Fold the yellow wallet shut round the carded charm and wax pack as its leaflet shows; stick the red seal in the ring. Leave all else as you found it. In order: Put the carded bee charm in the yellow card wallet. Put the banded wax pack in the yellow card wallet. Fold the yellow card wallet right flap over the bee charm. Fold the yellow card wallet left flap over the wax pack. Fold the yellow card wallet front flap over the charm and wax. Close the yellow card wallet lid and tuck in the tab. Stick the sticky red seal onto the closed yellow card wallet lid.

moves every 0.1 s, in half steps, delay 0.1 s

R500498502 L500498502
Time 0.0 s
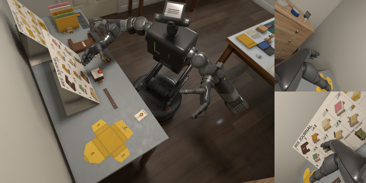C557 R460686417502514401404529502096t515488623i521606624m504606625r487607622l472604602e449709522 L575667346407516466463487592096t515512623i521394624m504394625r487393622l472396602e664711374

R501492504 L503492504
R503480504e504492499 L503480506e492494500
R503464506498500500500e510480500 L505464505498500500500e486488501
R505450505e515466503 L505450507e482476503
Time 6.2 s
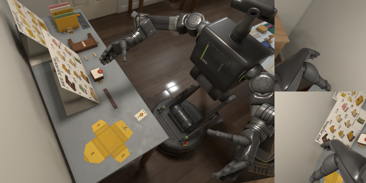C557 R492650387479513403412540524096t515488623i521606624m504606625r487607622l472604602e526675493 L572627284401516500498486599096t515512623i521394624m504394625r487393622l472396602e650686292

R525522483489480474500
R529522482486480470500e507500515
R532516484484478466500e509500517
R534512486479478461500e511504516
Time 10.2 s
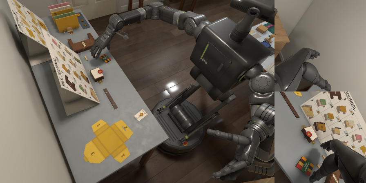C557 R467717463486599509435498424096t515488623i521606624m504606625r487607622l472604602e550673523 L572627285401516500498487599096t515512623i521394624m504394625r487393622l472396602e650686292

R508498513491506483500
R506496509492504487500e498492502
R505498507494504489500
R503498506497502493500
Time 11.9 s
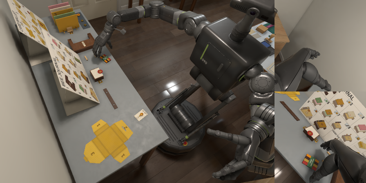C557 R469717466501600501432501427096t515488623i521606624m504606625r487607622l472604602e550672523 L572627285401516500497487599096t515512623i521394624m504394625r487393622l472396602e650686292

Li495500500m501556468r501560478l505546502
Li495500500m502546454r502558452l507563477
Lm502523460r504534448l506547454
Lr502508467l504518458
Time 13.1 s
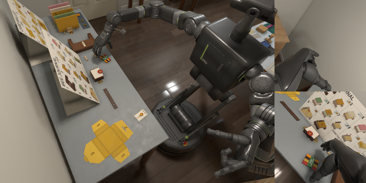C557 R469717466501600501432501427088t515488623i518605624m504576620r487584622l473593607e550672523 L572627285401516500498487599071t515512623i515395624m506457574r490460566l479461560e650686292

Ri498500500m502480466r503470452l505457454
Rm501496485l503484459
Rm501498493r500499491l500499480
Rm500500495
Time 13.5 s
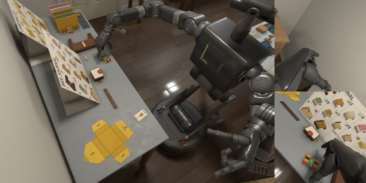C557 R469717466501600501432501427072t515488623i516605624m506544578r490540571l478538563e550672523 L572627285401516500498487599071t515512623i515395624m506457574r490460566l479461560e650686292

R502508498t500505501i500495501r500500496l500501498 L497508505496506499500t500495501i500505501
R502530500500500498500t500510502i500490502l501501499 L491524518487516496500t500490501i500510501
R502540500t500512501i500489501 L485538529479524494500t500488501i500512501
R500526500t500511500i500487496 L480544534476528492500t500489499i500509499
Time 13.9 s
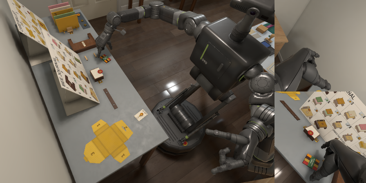C557 R469720465501600501432501427064t515493624i516600625m506544574r490540567l478539560e550673523 L571629286402517504502490599063t515507624i515401626m506457574r490460566l479461560e652688293

Rt500510494i500489491 L480544534474530493500t500489494i500509490
Rt500511488i500488484 L480544534474530493500t500488487i500511484
Rt501512485i500494491 L480544534474530493500t501488489i500509492
Rt500508497i500495499m500500499r500501499l500500499 L480544534476530492500t500490497i501508499m500500498r500499498l500500498
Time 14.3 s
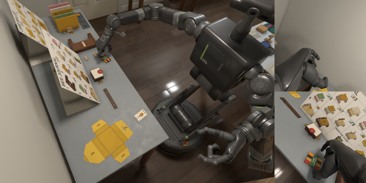C557 R469723466502600501432502427040t516508620i516583616m506544574r490540567l479539560e550675522 L567638294405525519521507597039t515491619i515417617m506457574r490460566l479461560e659695297

Rt499500498i500500498m500499500l500500499 L480544534476530492500t500499495i501501495m500500501r500499500l500499500
Rt499501497i500499499m500499500 L478544535476530492500t499500495i500500493m500500501l500500501
Rt500508494i501493497m500500498r500500498l500500499 L478544535476530492500t500502495i500498494m500500501r500500501l500500501
Rt501515494i502487497m500500497r500500497l501500497 L478544535474530493500t500500497
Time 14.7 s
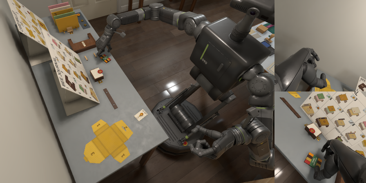C557 R469723466502600501432502427031t515515611i516579611m506543574r490540566l479539559e550675522 L562649303413536535544522587030t515484609i516422609m506457575r490459566l479461560e666698300

Ri501487497m500500497 L478544535474530493500
Rt501495498i500504497m500500502r500500502l500500502 L478544535474530493500
Rt500489500i499511499r500500502l500500502 L478542535476530492500
Rr500500502 L478542537476530492500
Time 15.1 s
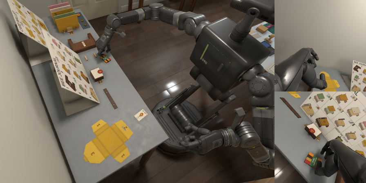C557 R469723466501600501432502427019t516523607i517571608m506543573r490540565l479539558e550675522 L558658310424547544562534571030t516484607i516422608m506457574r490460566l479461560e668696299

Rr500500501l500500501 L478542537476530492500
L476544537474530493500
L476542537474528493500
L478542537474528493500
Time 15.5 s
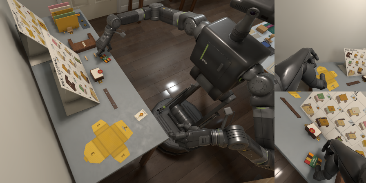C557 R469723466501600501432502427030t516516607i516578608m506543574r490540566l478539559e550675522 L554666317435558549575539553030t516484607i516422608m506457574r490460566l479461560e667694297

L479542539476530492500
R502498498 L477544539476530492500
L477542539476530492500
L477542539474530493500
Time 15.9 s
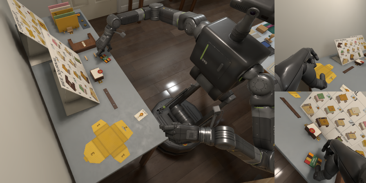C557 R469723466501600501432502427030t516516607i516578608m506543574r490540566l478539560e550675522 L550675325449570550586542529030t516484607i516422608m506457574r490460566l479461560e662693296

L479542539474530493500
L479544539474530493500
L479544539476528492500
L477542541476528492500
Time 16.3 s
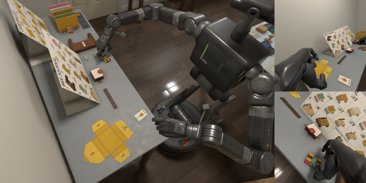C557 R469723465502600501432502427030t516516607i516578608m506543574r490540566l478539560e550675522 L546685333463581546591540503030t516484607i516422608m506457574r490460566l479461560e653693295

L477542541474530493500
L477542541474530493500
L479544541474530493500
L479544541474530493500
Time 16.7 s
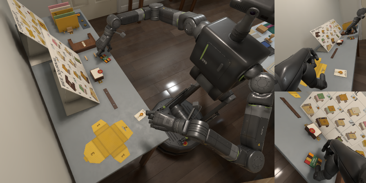C557 R469723465502600501432502427030t516516607i516578608m506543574r490540566l478539560e550675522 L541695342478590536591532475030t516484607i516422608m506457574r490460566l479461560e639693297

L479544541474530493500
L479542541474528493500
L479544541474528493500
L479544542476530492500
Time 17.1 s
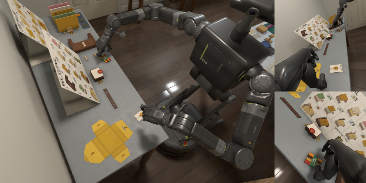C557 R469723465502600501432502427030t516516607i516578608m506543574r490540566l478539560e550675522 L537703349488596525586523455030t516484607i516422608m506457574r490460566l479461560e630693300

L479544542476530492500
L479544542474528493500
L481550540475528495500
L484562535479524494500
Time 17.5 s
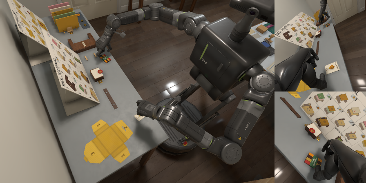C557 R469723465502600501432502427030t516516607i516578608m506543574r490540566l478539560e550675522 L533713357497599510576508436030t516484607i516422608m506457574r490460566l479461560e618691305

L490560524485518497500
L496534513
L500510502498502500500
hold
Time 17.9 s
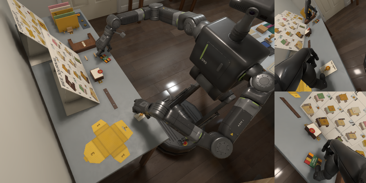C557 R469723465502600501432502427030t516516607i516578608m506543574r490540566l478539560e550675522 L530723362501600499567499426030t516484607i516422608m506457574r490460566l479461560e612692310

hold
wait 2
L502496500
L504494499
hold
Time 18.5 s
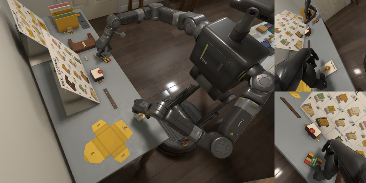C557 R469723465502600501432502427030t516516607i516578608m506543574r490540566l478539560e550675522 L530723362501600499567498426030t516484607i516422608m506457574r490460566l479461560e612692310

hold
hold
R500524500 L502526500
R498550502 L502552500
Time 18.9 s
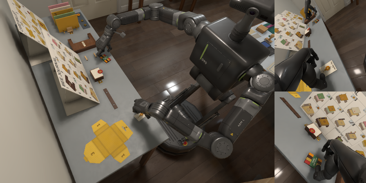C557 R469725465501600501432502427030t516516607i516578608m506543574r490540566l478539560e550676522 L530724361501600499567499426030t516484607i516422608m506457574r490460566l479461560e612693310

R500560502 L502562500
R500548500 L500548500
R502536500 L502536500
R502524500 L502526500
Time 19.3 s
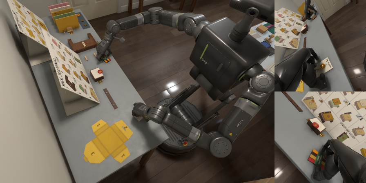C557 R469735466502600501432502427030t516516607i516578608m506543574r490540566l478539560e551681520 L530734362501600499567498426030t516484607i516422608m506457574r490460566l479461560e614696312

R502512500 L504514499
hold
hold
Rt500505499i500495500 Lt501495499i501505500
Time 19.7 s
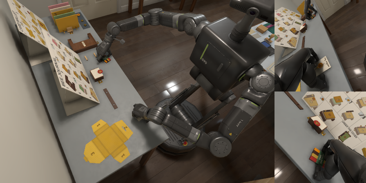C557 R468737466501600501432501427030t516516607i516578607m506543574r490540566l478539560e551683519 L530737362501600499567499426030t516484607i516422607m506457574r490460566l479461560e615698312

Lt501490499i500505500
Rt501505500 Lt501494499i500505500
Rt500499500i500500501 Lt500501500
Rt500502500i500498500m500500499r500500499l501500499 Lt500501500m500500499r500500499
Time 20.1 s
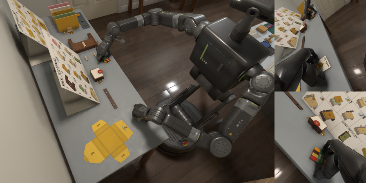C557 R468737466501600501432501427025t516519607i516575607m506543574r490540566l478539560e551683519 L531737362501600499567499426024t516480607i516425607m506457574r490460566l479461560e615698312

Rt500504499i500495499m500500497r500500497l501500497 Lt500498499i501504499m500500497r500500497l500500498
Rt501506499i501494499 Ll501500497
Rm500500497r500500497l501500497 Lt500496499i500504499m500500497r500500497
R504500499t501506499i501494499m500500497r500500497l501501498 Lm500500497r500500497l501500497
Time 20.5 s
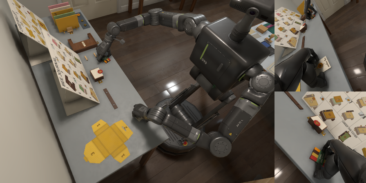C557 R468737466501600501432501427024t516520606i517574607m506543571r490540563l479539557e551683519 L531737362501600499567498426024t516480606i517426607m506457571r490460563l479461557e615698312

Rm500500497l501501498 Lm500500497
Rt500506499m500500497r500500497l500500498 Lt500495499i501505499m500500497r500499497
Rm500500497l500500498 Lm500500497l500499498
Rm500500497r500501497l500500498
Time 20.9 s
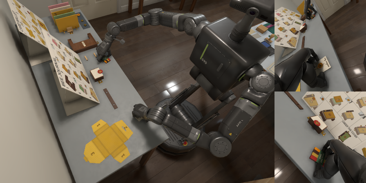C557 R468737466501600501432501427024t516520607i517574607m506544567r490540560l479540554e551683519 L531737362501600499567498426024t516480606i517426607m506456567r491459560l479461555e615698312

Lt500494499i501506499m500500497r499499497l500499498
R507482493500494502500m500500497r500501498l500501498 L499482494500498502500
R512452479501482504500 L495452487498498502500
R519436460501472506500 L486434468495498507500t501492498i501507498m500499498r500499498l500499498
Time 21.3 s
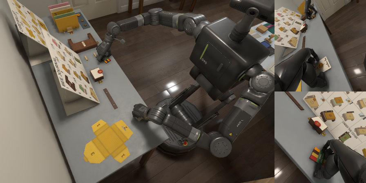C557 R469735465501600501434501425024t516520607i517574607m506544564r490541558l479541552e551682520 L530735361501600499568499427024t516480607i517426608m506456565r490458558l479460553e615698312

R527448440499464506500m500502499r500501499l500501499 L478444447494498509500
R535470426499462506500 L470462428492498510500
R538482418500460508500 L467472419490498510500
R536486418500462508500r499501499 L465474419490498512500
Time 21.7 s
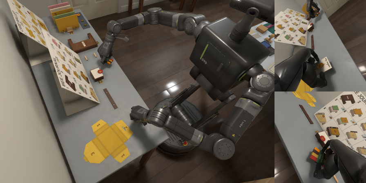C557 R474727453496600500453499412025t516520607i517574607m506545563r490542556l478542551e549681519 L525725350495600494569499428024t517480607i517426608m506455563r490457556l478459551e614692309

R538488418499460506500 L465474421490498514500
R538486418499460506500 L472480438494498509500
R538486420500462508500 L488488466497498505500
R538486420498462509500 L498496490
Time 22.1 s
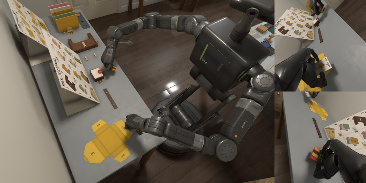C557 R482725435490599498483497402025t516520607i517574607m506545563r490542556l478542551e545686511 L518721336488599488570500429024t517480607i517426608m506455563r490457556l478459551e613687306

R538486420497462507500
R538486418499460506500
R538486418500460508500
R536486420500462508500
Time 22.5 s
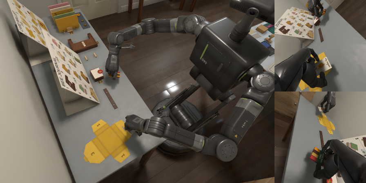C557 R489722418486599494510496401025t516520607i517574607m506545563r490542556l478542551e540691501 L518721336488599488570500429024t517480607i517426608m506455563r490457556l478459551e613687306

R538486420500462508500
R538486418500462508500
R538486420499462506500
R536486420499462506500
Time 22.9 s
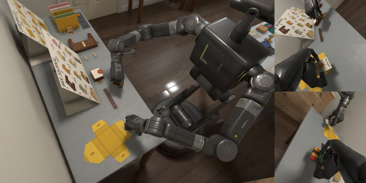C557 R495720404483598491532497405025t516520607i517574607m506545563r490542556l478542551e536693492 L518721336488599488570500429024t517480607i517426608m506455563r490457556l478459551e613688306

R538486420500460508500
R538486420500460508500
R538486420498460509500
R529488436499470506500
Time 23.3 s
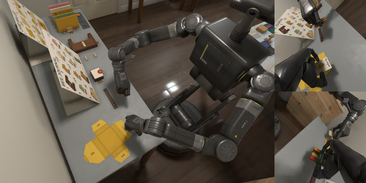C557 R502718388481597486557499418025t516520607i517574607m506545563r490542556l478542551e531695478 L518721336488599488570500429024t517480607i517426608m506455563r490457556l478459551e613688306

R516492466498484502500
R506496491
hold
hold
